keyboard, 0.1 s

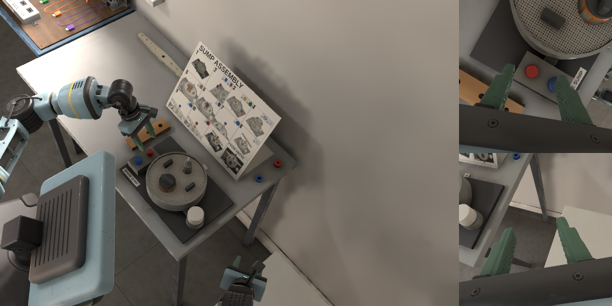R 199 1234 406, 25 64 72, 95 -1 -32, 52. L -127 1304 843, 37 91 -20, -49 1 -87, 52. Base. Camera 2271, 10 84 53, 99 -12 0

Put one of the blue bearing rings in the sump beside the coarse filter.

L> a11 f6 w18 k1 q1 l3
